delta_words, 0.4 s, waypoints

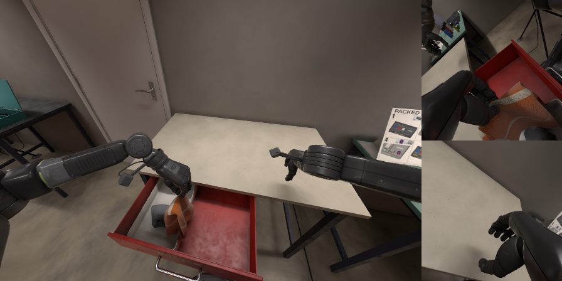R 299 433 349, 4 99 10, 38 -11 92, 51, tips 15 14 124, 21 79 125, 4 80 125, -13 79 122, -27 82 109. L -108 461 274, 0 100 0, -98 0 21, 1, tips 15 -38 124, 21 -56 126, 3 -52 127, -13 -47 122, -28 -49 109. Base. Camera 712, 0 63 78, 100 0 0

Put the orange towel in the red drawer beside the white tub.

R right 1 close 1t500500500i500500500m500500500r500500500l500500499 L right 130 down 72 near 28 tipnear 1 tipright 6 close 1t506459476i498525488m502516491r500500500 B500500500
